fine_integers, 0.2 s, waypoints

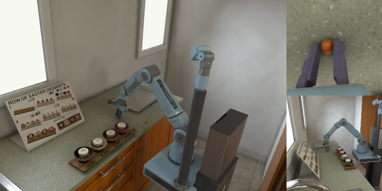R 608 17 19, 8 34 -94, 97 -24 0, 22. Base. Camera -422 1034 884, 56 -71 -43, -76 -64 7
60773,1719,1858,-22822,-17819,-4099,2226,0,0,0

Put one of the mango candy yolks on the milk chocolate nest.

60793,1763,2362,-22754,-17896,-4029,1981,-3,46,-1
